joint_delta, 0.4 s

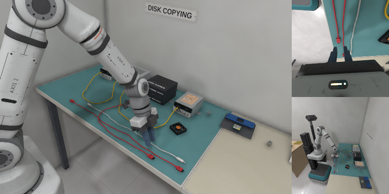R joints 17 20 123 -35 33 95, 480 -198 79, 6 -34 -94, 99 14 1, 21. Torso joints 409. Base. Camera 44 -546 637, 63 56 -54, 70 -72 7

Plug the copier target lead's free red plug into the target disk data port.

R513533514452462550500
